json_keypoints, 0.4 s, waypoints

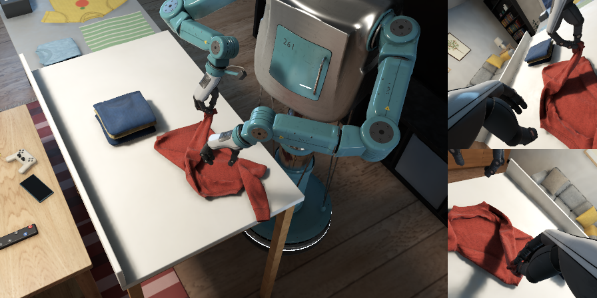R 340 -160 148, -25 8 -96, 92 -29 -26, 0, tips 11 48 121, 22 55 125, 4 55 125. L 495 24 175, 0 0 -100, -49 87 0, 40, tips 15 -19 124, 21 -74 125, 4 -74 125. Base. Camera 1100 553 1171, -49 -42 -76, -68 74 3
{"right": {"points": [370.6, -169.8, 263.9, 331.0, -157.6, 150.9, 349.4, -163.4, 145.6], "thumb": [11.3, 48.2, 120.7], "index": [22.0, 54.8, 124.5], "middle": [3.7, 55.4, 125.0]}, "left": {"points": [495.3, 24.1, 294.6, 480.3, 50.2, 174.7, 509.4, -1.9, 174.5], "thumb": [14.6, -19.5, 124.5], "index": [21.5, -74.3, 125.4], "middle": [4.1, -74.2, 125.3]}, "base": [0.0, 0.0, 0.000]}

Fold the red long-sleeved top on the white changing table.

{"right": {"points": [372.3, -160.7, 264.2, 332.3, -150.3, 151.0, 350.9, -155.3, 145.8], "thumb": [19.4, 75.0, 104.4], "index": [19.2, 31.9, 112.4], "middle": [4.4, 44.1, 118.4]}, "left": {"points": [495.0, 24.0, 294.8, 479.9, 50.2, 174.8, 509.2, -2.2, 174.8], "thumb": [14.8, -19.2, 124.5], "index": [21.4, -73.5, 125.3], "middle": [4.1, -74.3, 125.3]}, "base": [6.6, 9.0, -0.050]}
